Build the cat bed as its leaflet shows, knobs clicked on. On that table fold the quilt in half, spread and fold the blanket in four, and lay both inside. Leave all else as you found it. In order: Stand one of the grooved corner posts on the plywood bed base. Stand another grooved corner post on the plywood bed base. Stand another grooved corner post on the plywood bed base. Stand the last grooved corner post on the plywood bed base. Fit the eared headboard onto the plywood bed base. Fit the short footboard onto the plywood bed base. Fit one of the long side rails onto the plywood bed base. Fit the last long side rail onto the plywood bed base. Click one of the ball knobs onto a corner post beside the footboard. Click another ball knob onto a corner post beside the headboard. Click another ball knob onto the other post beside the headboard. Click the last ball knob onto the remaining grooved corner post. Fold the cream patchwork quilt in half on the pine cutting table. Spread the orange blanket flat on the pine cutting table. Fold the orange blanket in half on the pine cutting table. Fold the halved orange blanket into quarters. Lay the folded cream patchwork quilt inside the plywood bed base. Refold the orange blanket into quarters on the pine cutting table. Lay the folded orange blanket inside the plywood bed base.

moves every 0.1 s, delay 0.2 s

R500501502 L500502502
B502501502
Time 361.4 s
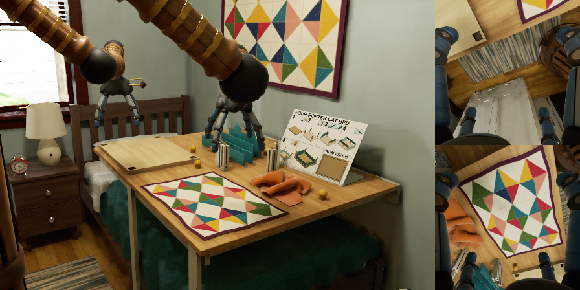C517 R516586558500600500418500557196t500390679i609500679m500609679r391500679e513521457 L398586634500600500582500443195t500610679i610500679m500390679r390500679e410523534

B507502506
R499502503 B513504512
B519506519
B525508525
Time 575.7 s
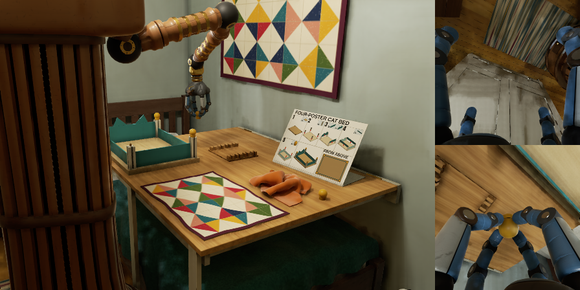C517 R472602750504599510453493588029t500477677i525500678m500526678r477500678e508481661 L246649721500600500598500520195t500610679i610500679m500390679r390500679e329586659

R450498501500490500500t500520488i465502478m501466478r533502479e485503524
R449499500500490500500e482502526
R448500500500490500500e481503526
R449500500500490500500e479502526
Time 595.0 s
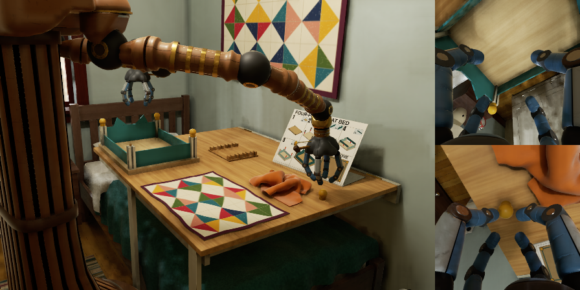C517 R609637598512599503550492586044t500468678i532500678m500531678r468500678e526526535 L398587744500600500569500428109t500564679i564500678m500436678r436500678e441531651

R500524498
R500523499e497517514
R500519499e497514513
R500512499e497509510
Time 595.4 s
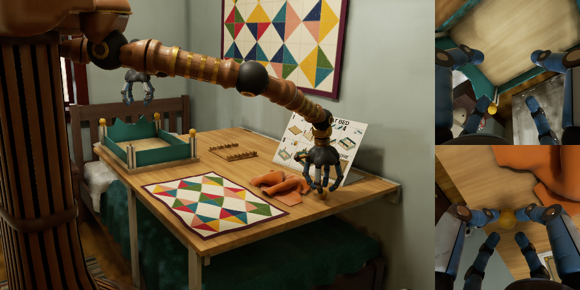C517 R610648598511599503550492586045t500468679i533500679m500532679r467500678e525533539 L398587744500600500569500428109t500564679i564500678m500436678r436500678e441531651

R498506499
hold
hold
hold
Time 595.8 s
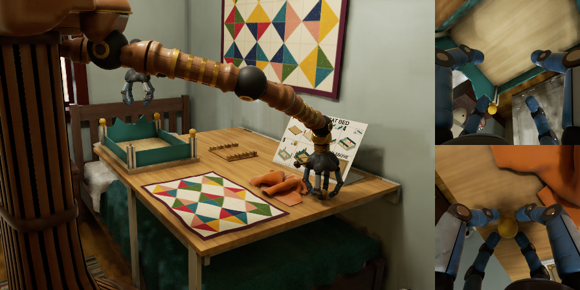C517 R610651597512599503550491586045t500468679i533500679m500532679r467500678e525536540 L398587744500600500569500428109t500564679i564500678m500436678r436500678e441531651

hold
hold
R499499500
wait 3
Rt500505500i496500500m500494500r504500500
hold
Rt500505500i495500500m500494499r504500500
Rt500505500i495500500m500494499r504500500
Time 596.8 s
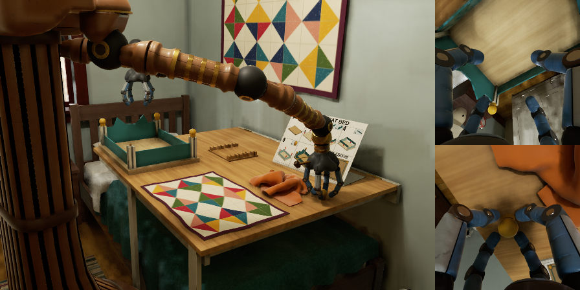C517 R610651597512599503550491586038t500471679i530500679m500529679r469500679e525536540 L398587744500600500569500428109t500564679i564500678m500436678r436500678e441531651

Rt500505500i495500500m500494500r504500500
Rt500500499i495500500m500499500r505500500
Rt500499499i499500500m500500499r505500500
Rt500507497i493500497m500491496r506500497
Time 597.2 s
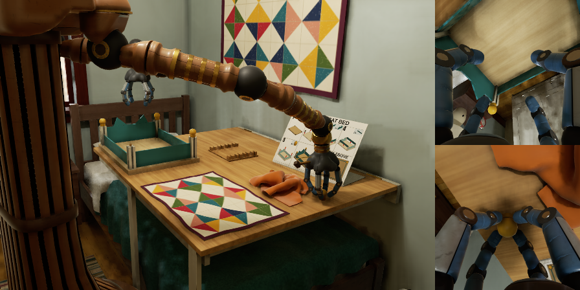C517 R610651597512599503550491586032t500474680i526500679m500526680r473500679e525536540 L398587744500600500569500428109t500564679i564500678m500436678r436500678e441531651

Rt500517493i480500489m500477489r519500490
Rt500520490i474500484m500471484r524500485
hold
Ri475500486r524500486
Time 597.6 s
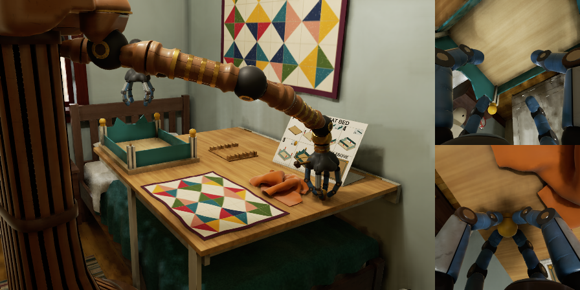C517 R610651597512599503550491586030t500476679i525500678m500525679r475500678e525536540 L398587744500600500569500428109t500564679i564500678m500436678r436500678e441531651

Rt500519490i475500486m500472484
Ri474500485m500471483r525500485
Rr525499485
R498498500t500520489i472500484m499469482r526499484 L498500500
R498494500i472500483m499469481r527499484e500497504 L498496500e500494500
R499490499t500521488i471500482m500468481r527499483e500492505 L499491500e500489500
R499485499m500468480r528499482e500488506 L499487500e500485500
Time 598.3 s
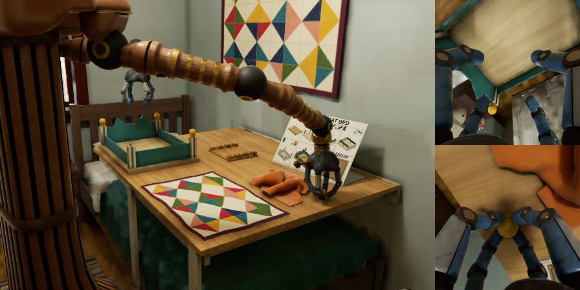C517 R610651597512599503550491586029t500476678i524500678m500525679r475500678e525535540 L398587744500600500569500428109t500564679i564500678m500436678r436500678e441530651

R498481500t500522488i470500482m500467480r529499482e500485505 L498483500e500482500
R498477500i469501481e500482503 L498479500e500479501
R498479500t500523487i469501480m499466479r530499481e500483504 L498481500e500480501
R498482500e500485505 L498483500e500482500
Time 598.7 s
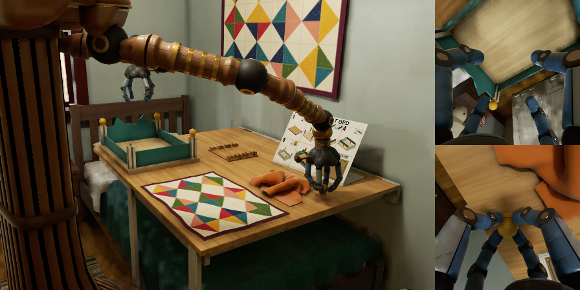C517 R610643597512599503550491586029t500476679i524500678m500524679r476500678e525527539 L398579744500600500569500428109t500564679i564500678m500436678r436500678e441523651

R498486500i468500480m500465478e499488506 L498486500e500484500
R498484500r531499480e499486505 L498485500e500483500
R498483500t500524486i468500479e499485505 L498484500e500482500
R498482499i467501479m500465477e499485505 L498484500e500482500
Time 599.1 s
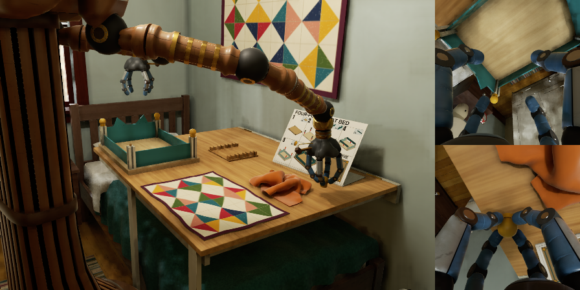C517 R610636597512599503550491586029t500476678i524500678m500524679r476500678e525520539 L398571744500600500569500428109t500564679i564500678m500436678r436500678e441516651

R498482499e499485506 L498484500e500481500
R498482500m500464477r532499479e499484507 L498484500e500480500
R498481500e500483506 L499482500e500480500
R498482500e500484506 L499483500e500482500
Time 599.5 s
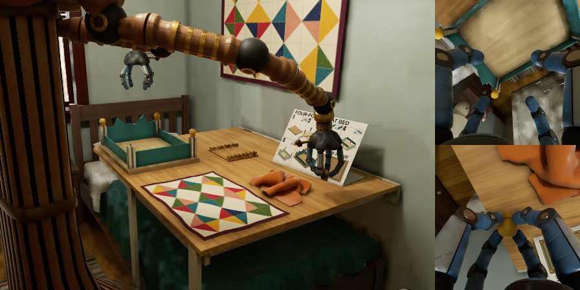C517 R610628597512599503550491586029t500476678i524500678m500524679r476500678e525512539 L398564744500600500569500428109t500564679i564500678m500436678r436500678e441508651

R498482500e499485506 L498484500e500482500
R498480500e499483506 L498482500e500479500
R498479500e499482506 L498481500e500478500
R498479500e500482506 L498481499e500478500
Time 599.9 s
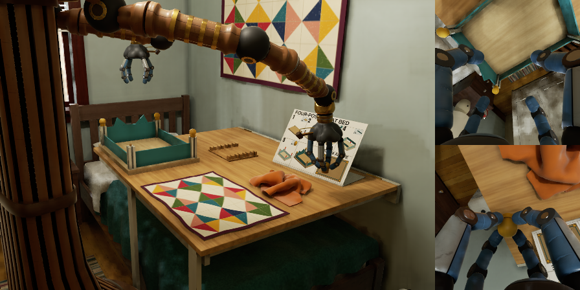C517 R610619597512599503550491586029t500476678i524500678m500524679r476500678e525503539 L398555744500600500569500428109t500564679i564500678m500436678r436500678e441499651

R498481500e500484506 L498482500e500480500
R499482500e500485506 L498483500e499481500
R499483500e499485506 L498484500e500482500
R498484500e499487506 L498486500e500484500
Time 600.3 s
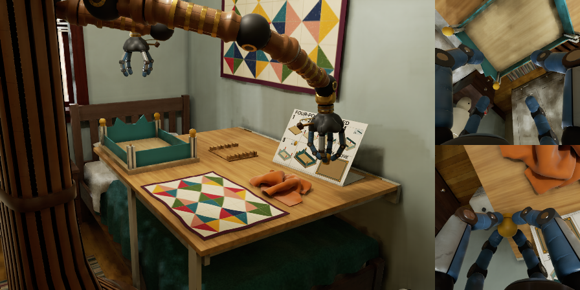C517 R610611597512599503550491586029t500476678i524500678m500524679r476500678e525495539 L398547744500600500569500428109t500564679i564500678m500436678r436500678e441491651

R497483500e499486506 L498485500e500483500
R498481499e499483506 L498482500e500480500
R498480499e500483506 L498481500e500479500
R498481500e499485506 L498483500e500481500
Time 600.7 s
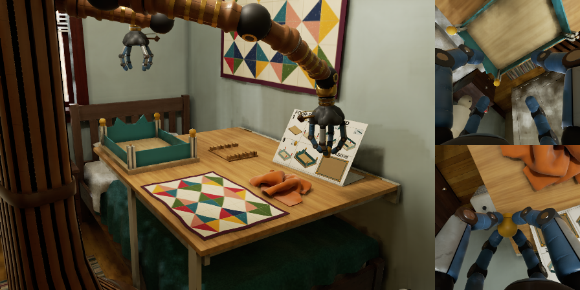C517 R610603597512599503550491586029t500476678i524500678m500524679r476500678e525487539 L398539744500600500569500428109t500564679i564500678m500436678r436500678e441483651

R498482500e499485507 L498484500e500481500
R498482500e499484507 L498484500e500480500
R498484500e499486508 L498485500e500481500
R498488500e499489509 L498489500e500484499
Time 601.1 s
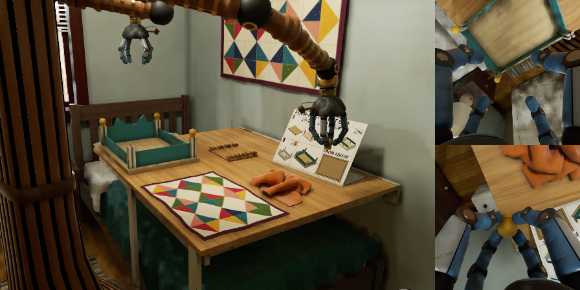C517 R610595597512599503550491586029t500476678i524500678m500524679r476500678e525479539 L398531744500600500569500428109t500564679i564500678m500436678r436500678e441475651

R498493500e499494508 L498495500e500491499
Re499499508 L499499500
L499500500
hold
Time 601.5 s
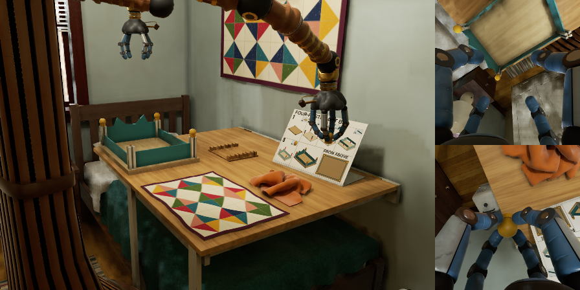C517 R610591597512599503550491586029t500476678i524500678m500524679r476500678e525475540 L397527744500600500569500428109t500564679i564500678m500436678r436500678e441471651

hold
hold
hold
L497500501
L497500503501500500500
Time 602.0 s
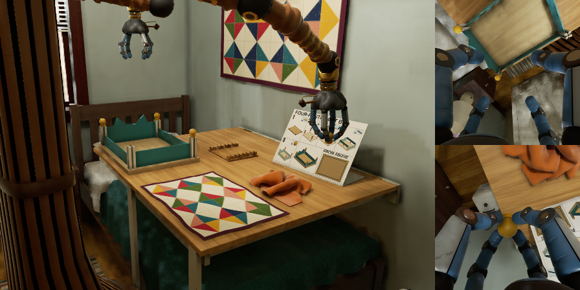C517 R610591597512599503550491586029t500476678i524500678m500524679r476500678e525475540 L398527744500600500569500428109t500564679i564500678m500436678r436500678e441471651

L497500506502500500500e498506503
L496500508502501500500e498510503
L495499510503501500500e497511505
L495498513504501500500e496513506
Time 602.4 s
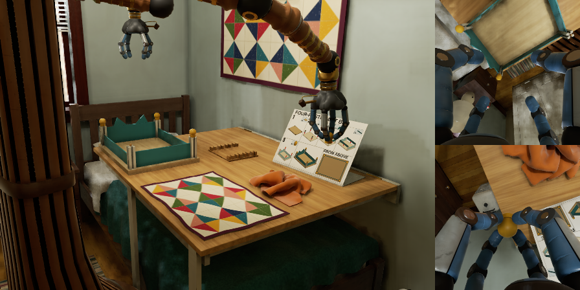C517 R610591597512599503550491586029t500476678i524500678m500524679r476500678e525475540 L397527746500600502569502428109t500564679i564500678m500436678r436500678e440474652

L494498515504502501500e495515508
L494499516505502501500e493518509
Ri466501478r533498478 L495498518505503501500e492519510
L494498519506503501500e491520510
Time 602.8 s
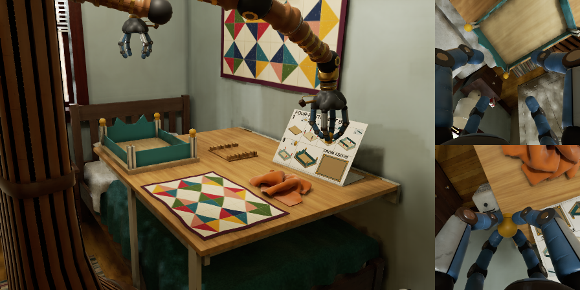C517 R610591597512599503550491586029t500476678i524500678m500524679r476500678e525475540 L396526752499600508567507426109t500564679i564500678m500436678r436500678e438481655

L494499519506504501500e490523510
L495499519506505501500e488525511
L496500519506505501500e486526511
L496501519506506502500e485527510
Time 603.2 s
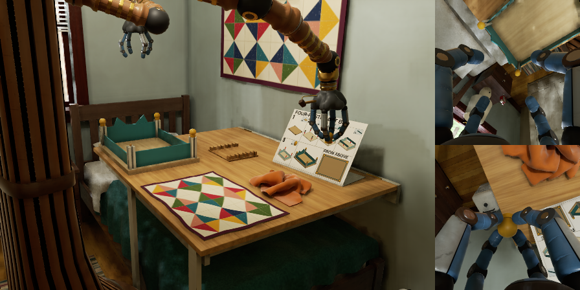C517 R610591597512599503550491586029t500476678i524500678m500524679r476500678e525475540 L395525760497599515564513424109t500564679i564500678m500436678r436500678e435489659

L497502518506507502500e483528510
L498504516505508502500e481529510
L498506515504508503500e480529510
L499509513504509503500e478529509
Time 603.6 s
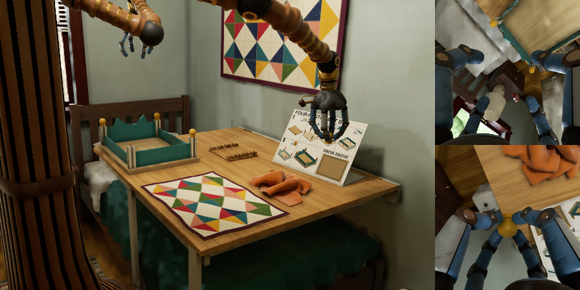C517 R610591597512599503550491586029t500476678i524500678m500524679r476500678e525475540 L394524770496597525555523419109t500564679i564500678m500436678r436500678e426505665

L500512511503510503500e477529508
L501514509502510504500e476528507
L501517507501510504500e475528506
L502520504500511503500e474526505
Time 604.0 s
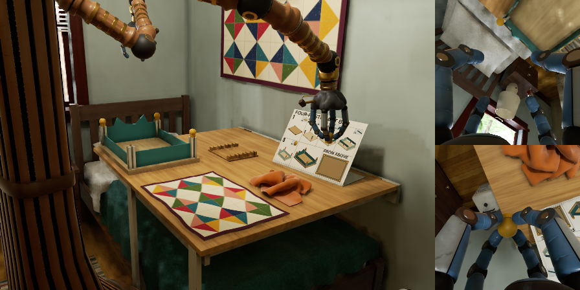C517 R610591597512599503550491586029t500476678i524500678m500524679r476500678e525475540 L395528775494595530541530414109t500564679i564500678m500436678r436500678e415519668

L501523501499511503500e473525503
L501525499499510504500e473524502
L503526498498510503500e473523502
L506526498498511501500e473521503
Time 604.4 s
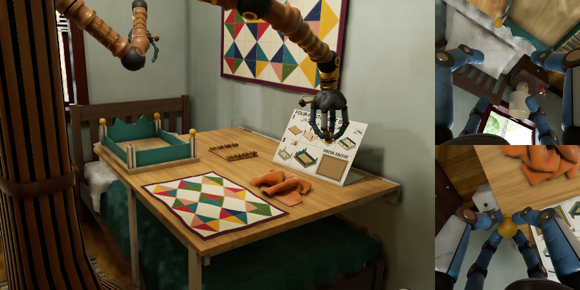C517 R610591597512599503550491586029t500476678i524500678m500524679r476500678e525475540 L397537777492595530525532408109t500564679i564500678m500436678r436500678e402531669

L510525499499510499500e473519502
L513525498500509497500e473517502
L515525496499510496500e474516501
L515526493498509496500e475514501
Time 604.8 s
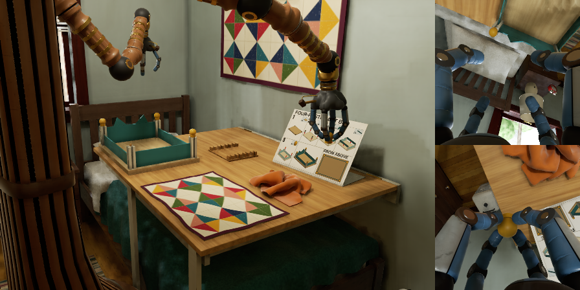C517 R610591597512599503550491586029t500476678i524500678m500524679r476500678e525475540 L401548776494595530510530405109t500564679i564500678m500436678r435500678e389541669

L514527489497508496500e477513499
L513528487497508496500e479511498
L511527485496507496500e481510498
L509525484495506497500e484508498
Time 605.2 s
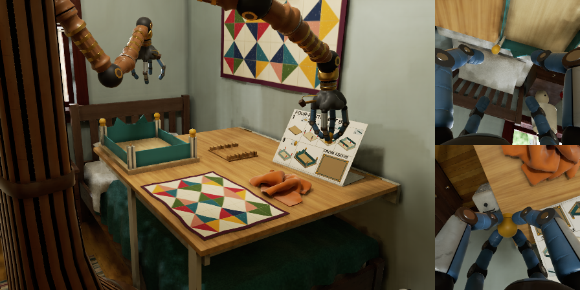C517 R610591597512599503550491586029t500476678i524500678m500524679r476500678e525475540 L409560771501596526498526404109t500564679i564500678m500436678r435500678e377548668

L508523484496505497500e487506498
L506520486496505497500e489505498
L504517487496504497500e492503499
L503514489497503498500e494502500
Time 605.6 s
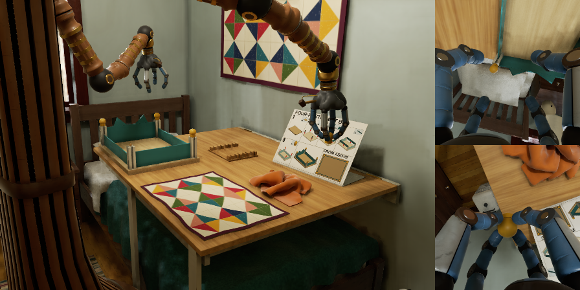C517 R610591597512599503550491586029t500476678i524500678m500524679r476500678e525475540 L413571764506598520490520403109t500564679i564500678m500436678r435500678e370552665

L502510491497502498500e497501501
L500507495498501499500e500499502
L499504498
hold
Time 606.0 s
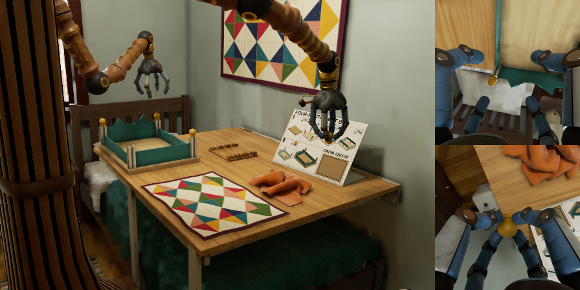C517 R610591597512599503550491586029t500476678i524500678m500524679r476500678e525475540 L415576759509598515487516402109t500564679i564500678m500436678r435500678e366554664

hold
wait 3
L499500500
L500500500
hold
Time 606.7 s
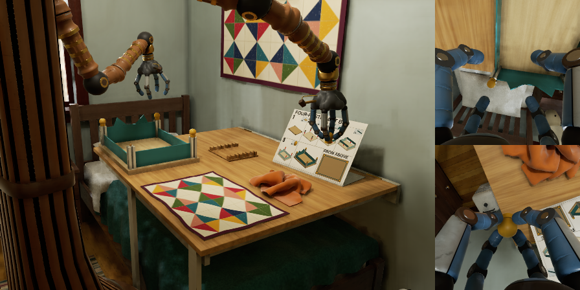C517 R610591597512599503550491586029t500476678i524500678m500524679r476500678e525475540 L415577759509598515486516402109t500564679i564500678m500436678r435500678e366554664

hold
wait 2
L499500500500501499500
L502498501
L505496502501502499500
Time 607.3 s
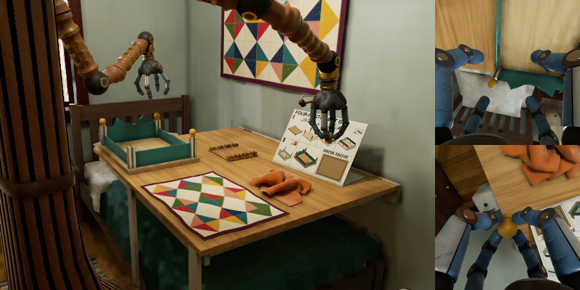C517 R610591597512599503550491586029t500476678i524500678m500524679r476500678e525475540 L416577759509598515486516402109t500564679i564500678m500436678r435500678e367554664

L509494502501503498500e503496509
L511491503501503498500e502496512
L512489504501504497500e504494513
L515488504502505497500e504493513
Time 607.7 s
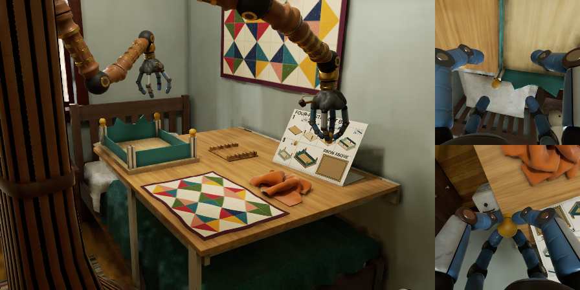C517 R610591597512599503550491586029t500476678i524500678m500524679r476500678e525475540 L420574760512598515483517403109t500564679i564500678m500436678r435500678e367553667

L517486505502506497500e504493514
L518485505502507497500e504493516
L518483505503507496500e503492517
L518482505503508496500e501491518
